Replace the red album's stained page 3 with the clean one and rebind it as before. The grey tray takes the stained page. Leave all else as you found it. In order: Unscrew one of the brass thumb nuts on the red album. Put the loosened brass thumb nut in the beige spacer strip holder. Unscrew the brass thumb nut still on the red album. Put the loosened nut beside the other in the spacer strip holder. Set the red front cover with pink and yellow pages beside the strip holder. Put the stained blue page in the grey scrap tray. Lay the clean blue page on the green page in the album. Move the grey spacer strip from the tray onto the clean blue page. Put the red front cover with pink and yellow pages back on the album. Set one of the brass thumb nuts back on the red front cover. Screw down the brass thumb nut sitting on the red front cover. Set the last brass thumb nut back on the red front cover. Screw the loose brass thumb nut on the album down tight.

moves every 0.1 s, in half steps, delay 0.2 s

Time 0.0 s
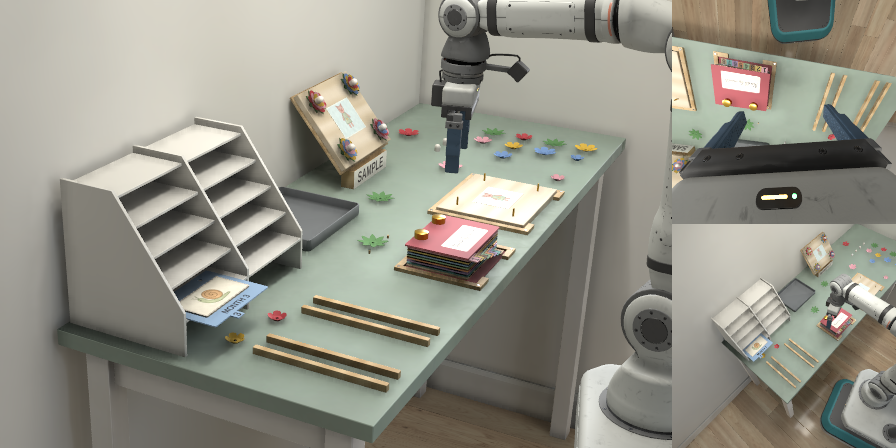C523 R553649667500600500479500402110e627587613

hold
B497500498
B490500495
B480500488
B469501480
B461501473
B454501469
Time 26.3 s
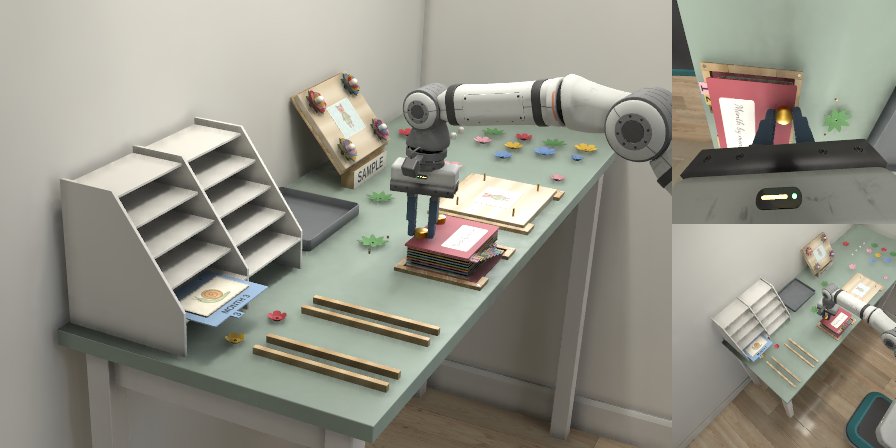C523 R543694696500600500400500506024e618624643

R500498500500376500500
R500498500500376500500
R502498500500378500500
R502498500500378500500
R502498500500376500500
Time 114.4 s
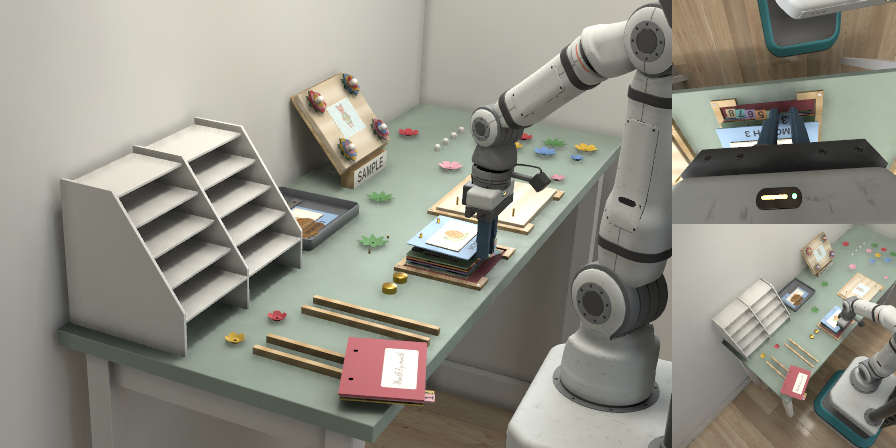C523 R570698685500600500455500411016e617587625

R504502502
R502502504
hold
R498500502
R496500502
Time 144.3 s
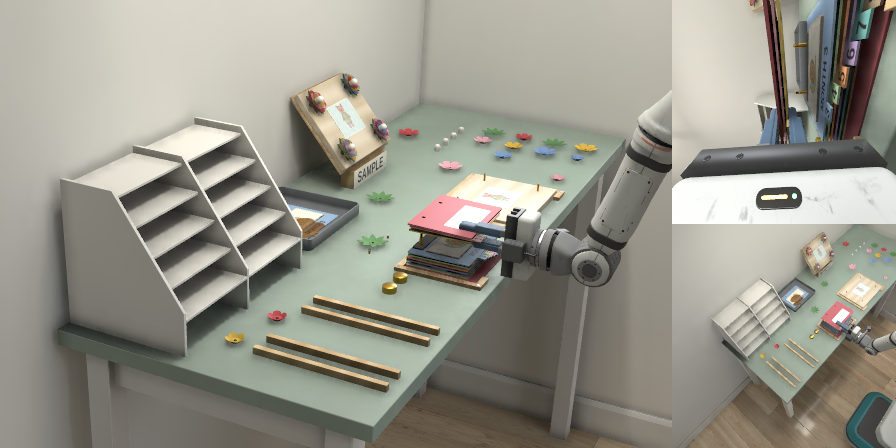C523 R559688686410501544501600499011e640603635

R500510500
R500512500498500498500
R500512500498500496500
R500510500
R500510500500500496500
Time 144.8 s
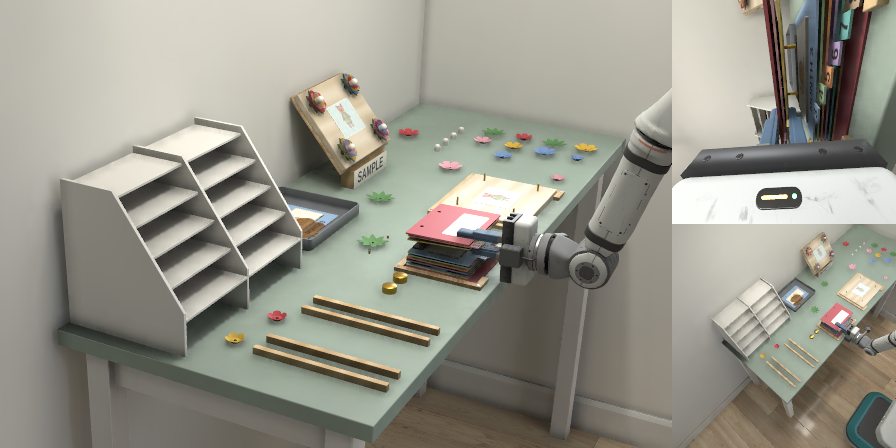C523 R558692686411506545505600497011e639604635

R500510500498500494500
R500506500
hold
hold
hold
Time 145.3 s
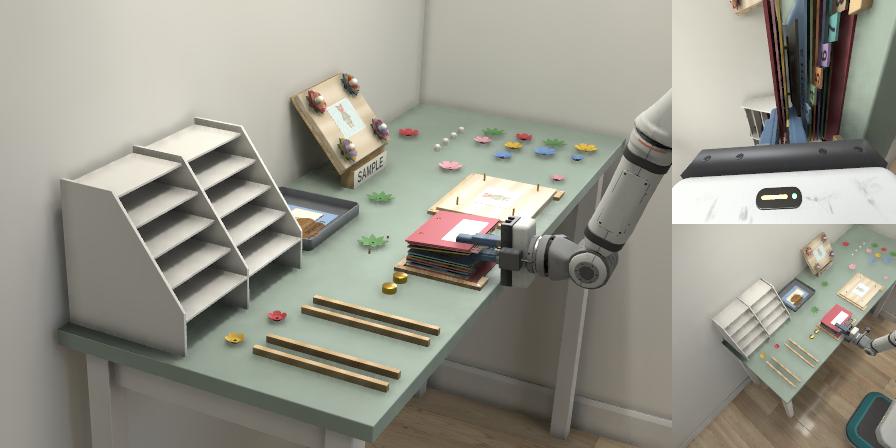C523 R558693686411509545508600496011e639604635

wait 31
R500498500500500500510
R500498500500500500508
hold
hold
hold
hold
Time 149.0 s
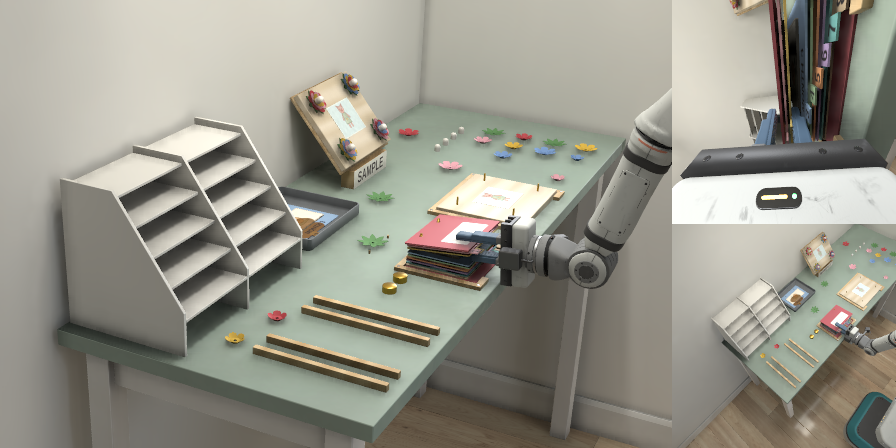C523 R558693686411509545508600496019e639604635

R504500498
R510500494500500498500
R518500488498500496500
R524502484498500496500
R526502482498500496500
R522500486498500496500
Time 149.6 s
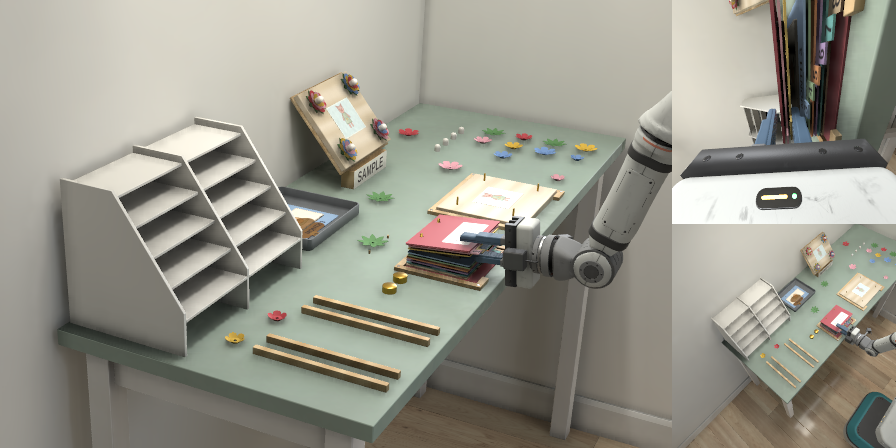C523 R561694684411511545510599495020e641602634

R518498488
R514500490500500498500
R510502494
R504504496
R502508500
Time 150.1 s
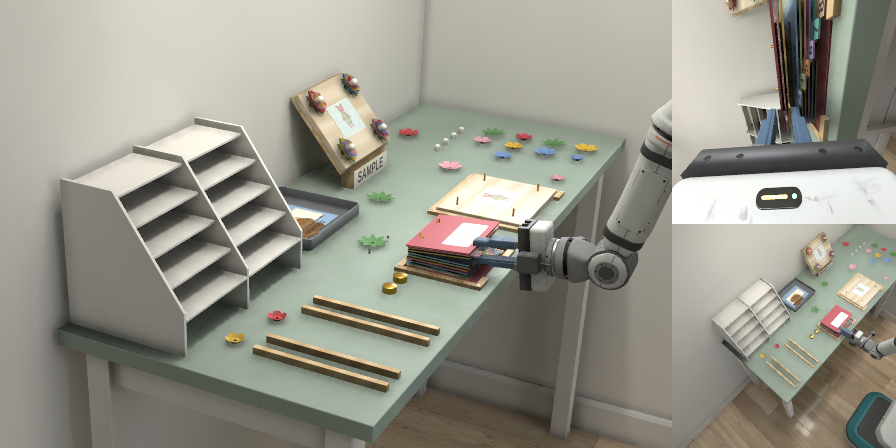C523 R566694681412513545512599494020e644600632

R500510500
R500512500
R500512500
R504508498
R512502494
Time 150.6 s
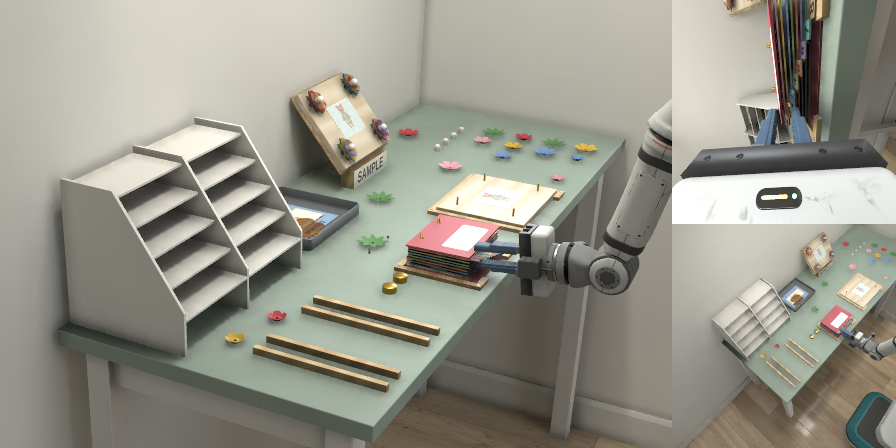C523 R566697681412513545512599494019e642602634

R522500490
R528496488
R526482486498500498503
R514452490496500494500
R496428494496502488512
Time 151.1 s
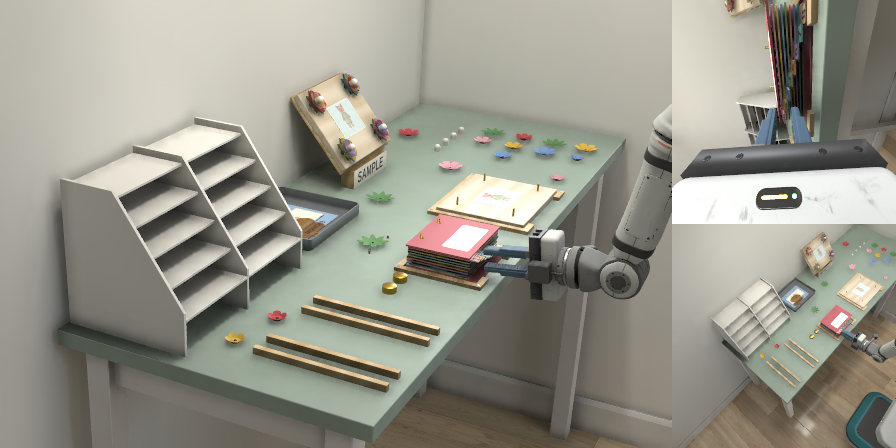C523 R571695678412515544513599493020e645600632

R478424498496506478500
R462438503495510466500
R448462505491510454500
R440486501485506448500
R438502497475500448500
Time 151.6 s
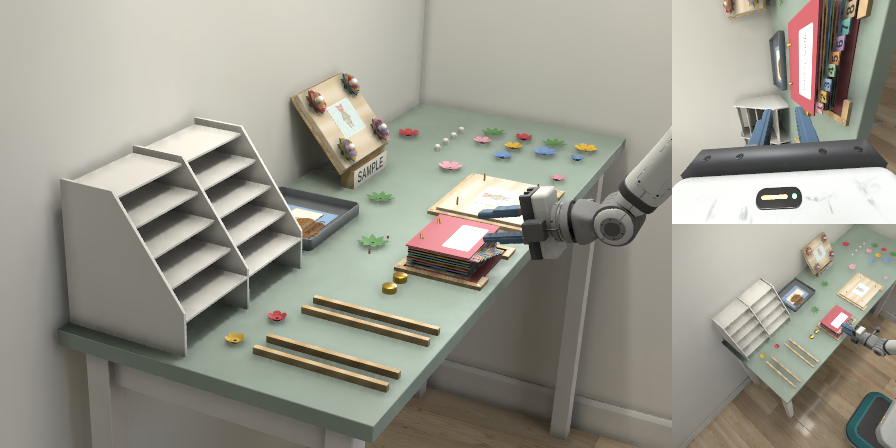C523 R564680678421537548535593488031e661590614

R442508495469498450500
R448514495465498451500
R450518493465500451500
R450522493465502453500
R454526495467502452500
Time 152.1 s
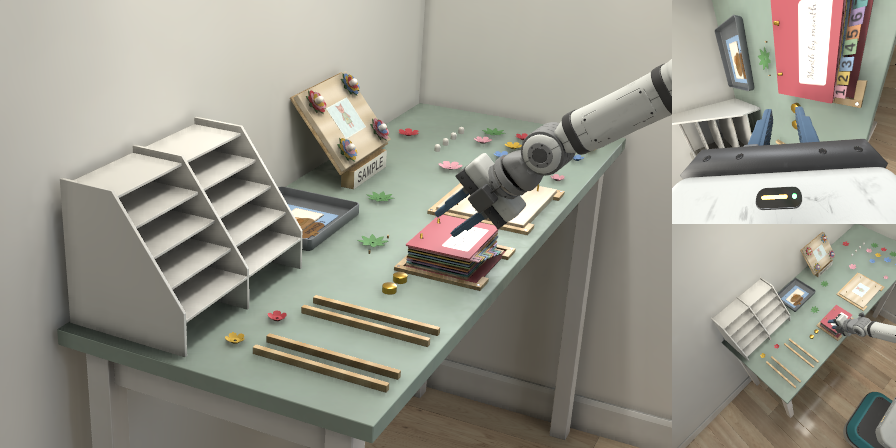C523 R549682677447578532571562467031e651593617

R456528495469502450500
R456530495471500450500
R458530497475500454500
R466526497479498462500
R478518496486498474500
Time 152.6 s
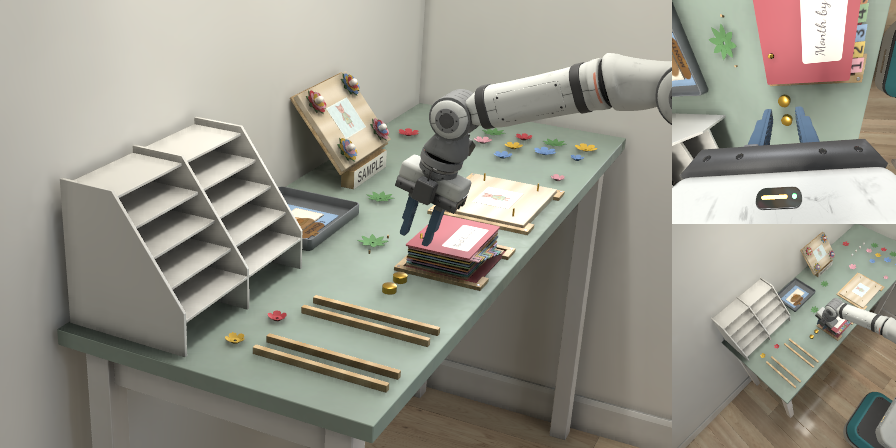C523 R537689677487599508588515454031e624611630

R488510498492498484500
hold
R500500498
hold
hold
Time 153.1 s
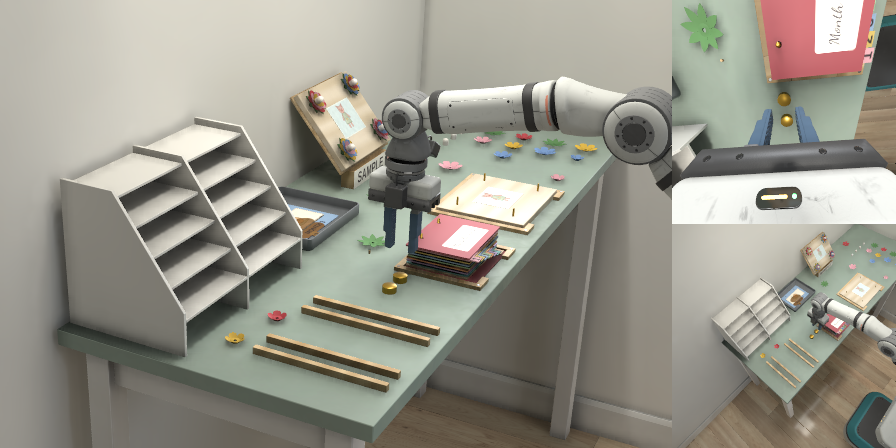C523 R534691676500600500589500455031e615621634

R500508502
R500518502
R502536502
R502548500
R502552500
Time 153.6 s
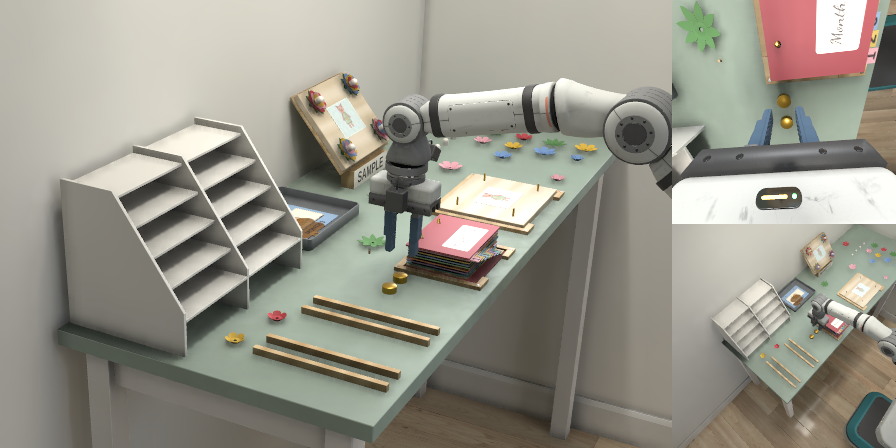C523 R534695676500600500589500455031e614622634

R500546500
R500534500
R500522500
R500512500
hold
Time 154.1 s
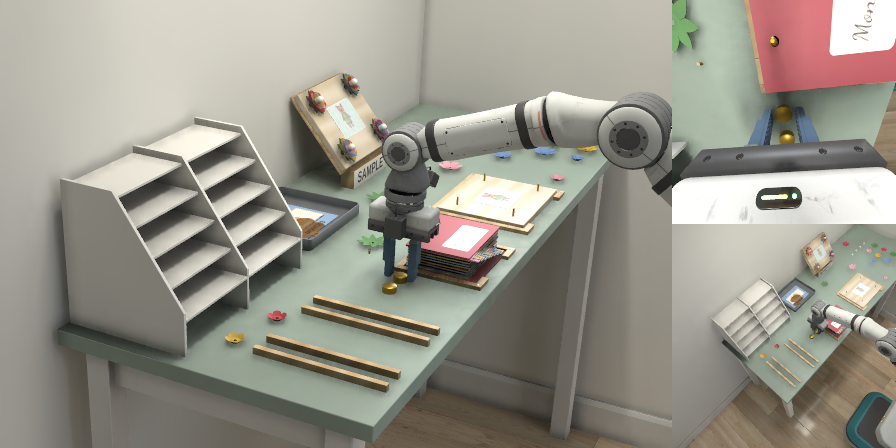C523 R534706676500600500589500455031e613624635

hold
R502498500500500500468
hold
hold
hold
hold
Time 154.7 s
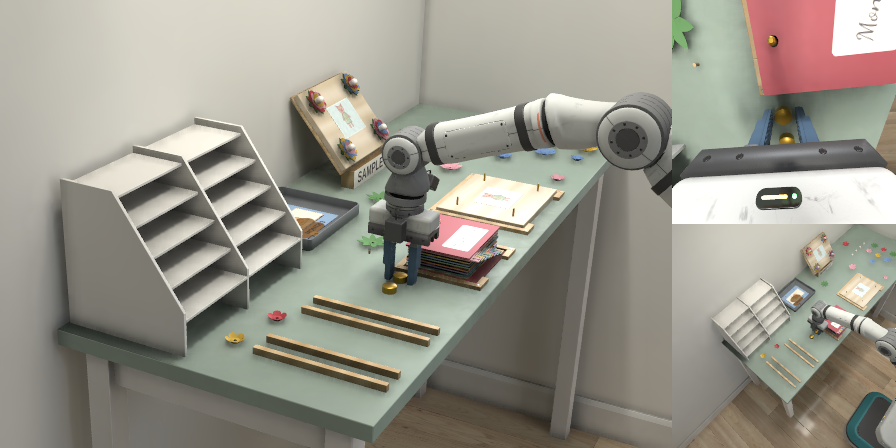C523 R534707676500600500589500455024e613624635

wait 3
R500488500
R500470500
R500442500
R502424504
R514428532
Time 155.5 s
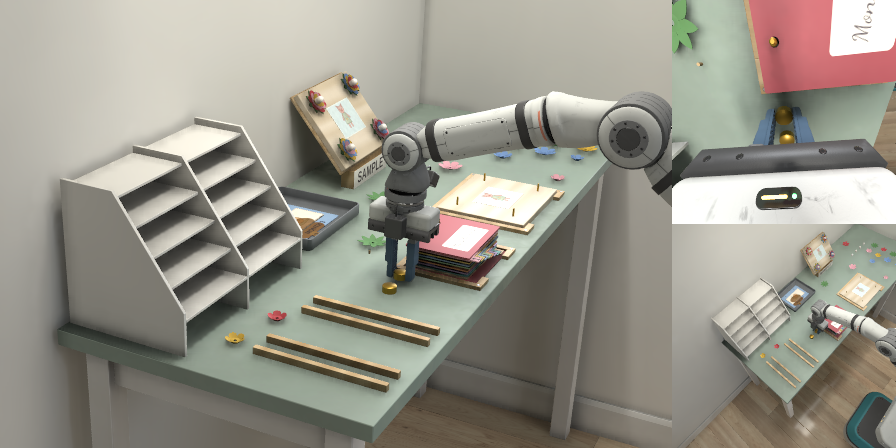C523 R534701676500600500589500455023e614623634

R531450564
R543476587
R547492595
R545502593
R541504583
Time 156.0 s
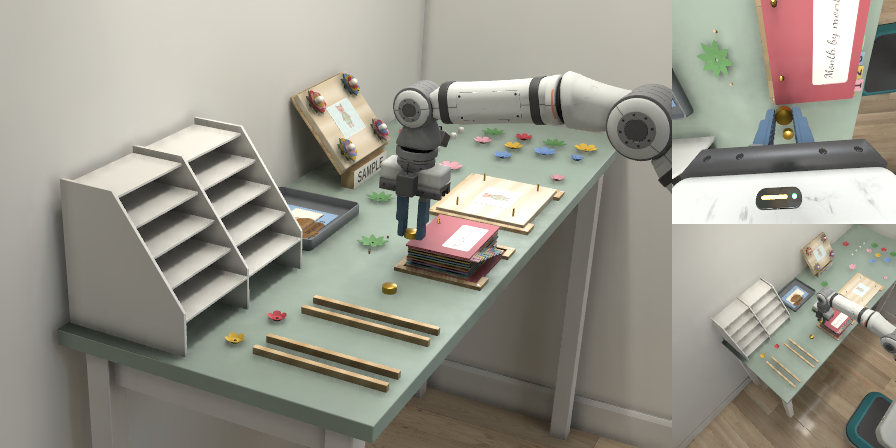C523 R541689690500600500589500455023e618622641

R529500558
R519498536
R508500516
hold
hold
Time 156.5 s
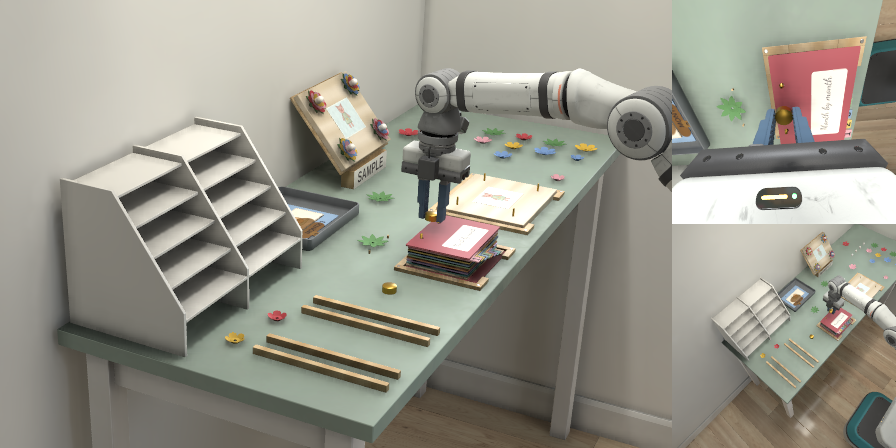C523 R549690707500600500589500455023e621625648

R504500510
R510502522
R514502528500498500500
R514502526
R510502520
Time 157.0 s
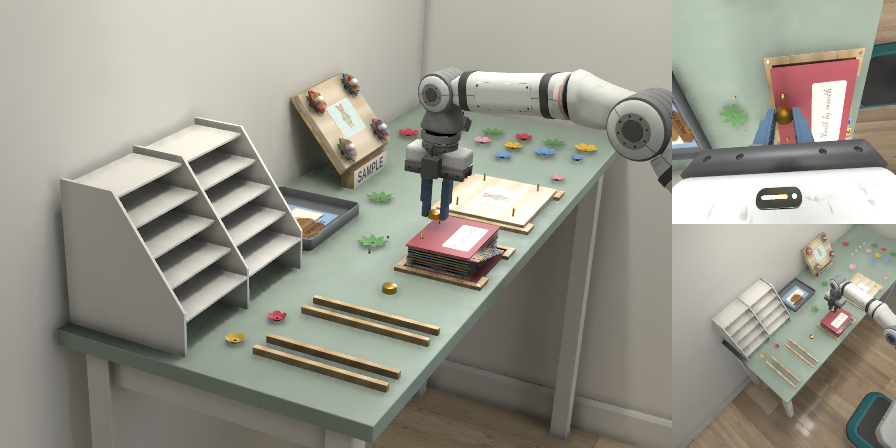C523 R551690710500600500590500455023e621626650

R506502514
R502504506
R502508500
R500510500
R500510500
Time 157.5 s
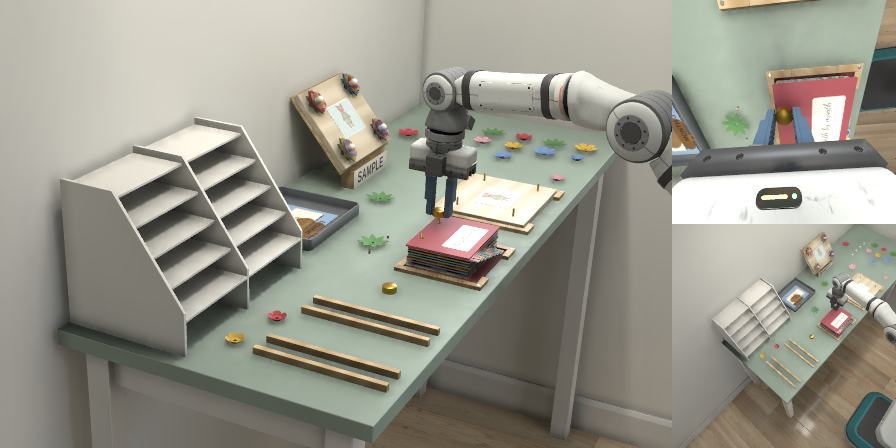C523 R552692713500600500590500456023e621627652

R500512500
R500510500
hold
hold
R500504500500548500500
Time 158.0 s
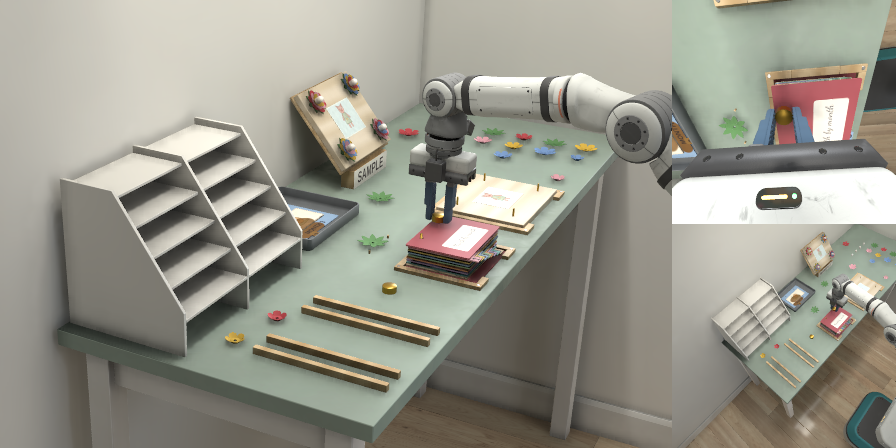C523 R552693713500600500590500456023e621628652

R502502500498596500500
R502502500498616500500
R502502500500618500500
R502502500500620500500
R502502500498620500500
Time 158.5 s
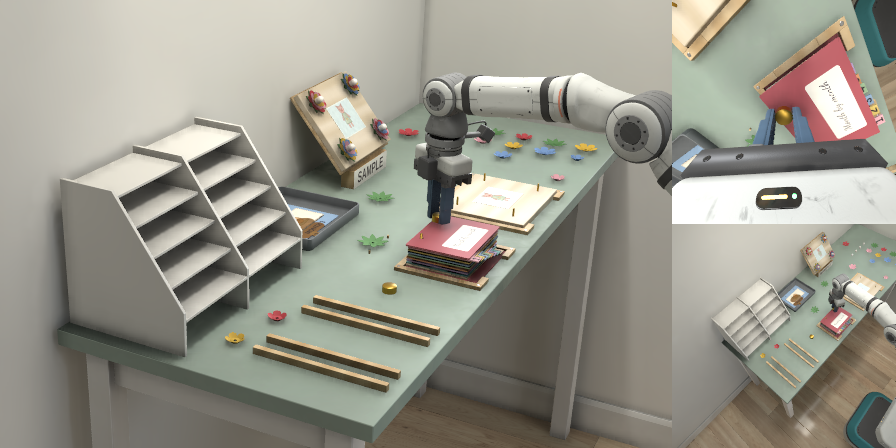C523 R552693713500600500535500406023e621627652

R502502500498618500500
R502502500498618500500
R502502500498618500500
R500502498498620500500
R500502498498620500500
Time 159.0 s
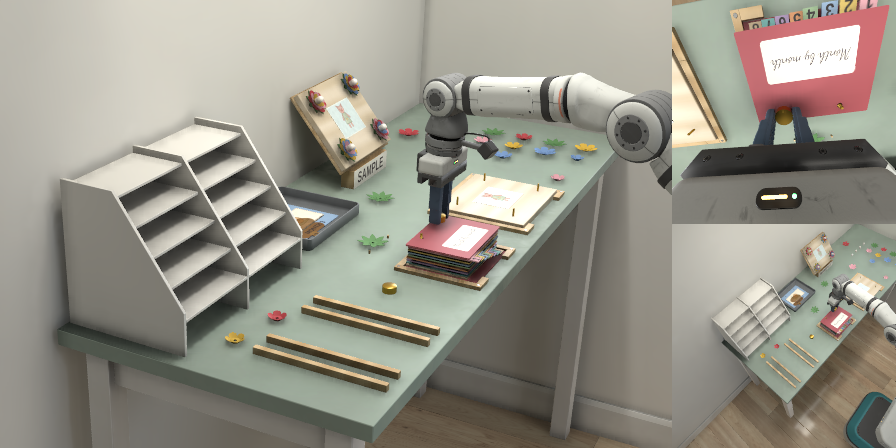C523 R552694713500600500434500425023e621627652

R500502498498618500500
R500502498498618500500
R500502498498618500500
R500502498500618500500
R500502500500618500500
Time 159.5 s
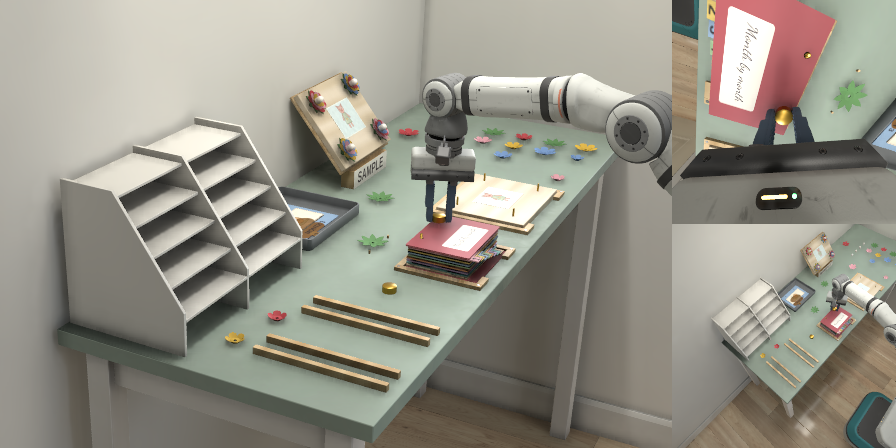C523 R552694713500600500406500533023e621628652

R500502500498618502500
R500502500500620502500
R500502500500620500500
R500502500500618500500
R500502500500618500500
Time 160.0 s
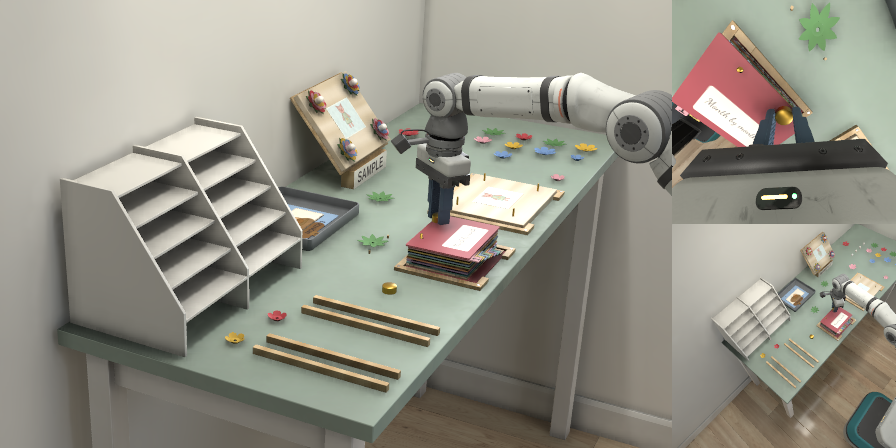C523 R552694713500600500475500597023e621628652

R500502500500610500500
R500502500500570500500
R500502498500528500500
hold
hold
